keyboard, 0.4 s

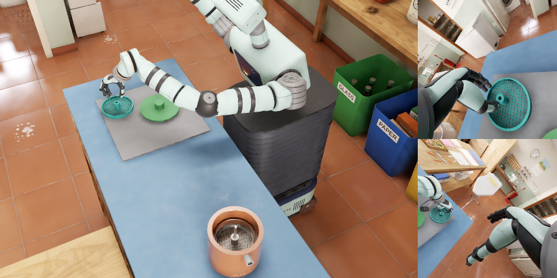R -285 707 1427, 0 100 0, -88 0 -47, 81, tips 13 -10 103, 18 89 104, 3 90 105. L -351 1052 1213, 0 100 0, 97 0 -26, 33, tips 13 -17 104, 18 -62 105, 3 -62 105. Base. Camera 1126, 0 73 68, 100 1 0

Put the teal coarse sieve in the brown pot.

L> f12
